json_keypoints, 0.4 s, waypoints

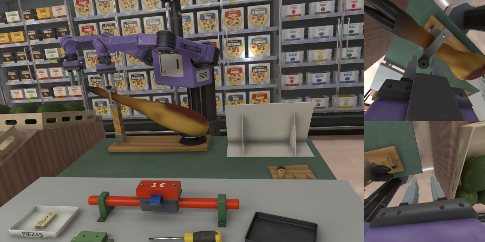R 569 -301 1173, 0 1 -100, 58 -82 0, 33. L 501 -78 1153, 0 0 -100, -87 48 0, 37. Base. Camera 1244 1258 1383, -65 -70 -29, -71 70 -9
{"right": {"points": [569.0, -302.2, 1292.6, 553.9, -279.8, 1172.7, 584.5, -323.1, 1172.5]}, "left": {"points": [500.6, -77.7, 1273.0, 475.4, -63.7, 1153.1, 525.7, -91.6, 1153.0]}, "base": [0.0, 0.0, 0.000]}

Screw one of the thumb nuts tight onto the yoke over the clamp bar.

{"right": {"points": [568.9, -302.3, 1292.7, 553.8, -279.8, 1172.8, 584.5, -323.1, 1172.6]}, "left": {"points": [500.1, -77.9, 1273.6, 474.5, -91.4, 1153.6, 525.3, -64.5, 1153.6]}}
